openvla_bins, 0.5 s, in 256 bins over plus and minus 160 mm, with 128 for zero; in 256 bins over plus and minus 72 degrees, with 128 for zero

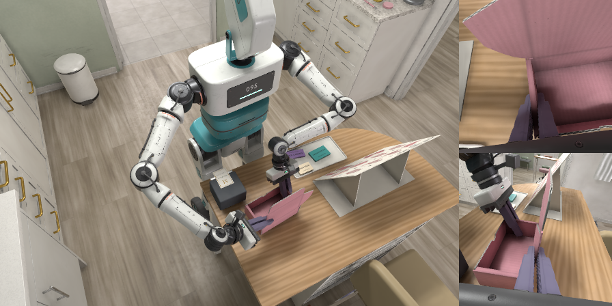R 144 248 1151, 72 -8 69, 55 68 -49, 6. L 245 192 1305, 23 84 49, -85 42 -31, 9. Base. Camera 1183, 1 -59 -81

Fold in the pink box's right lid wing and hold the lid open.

128 129 128 128 128 128 0 128 130 128 128 128 128 52 128 128 128
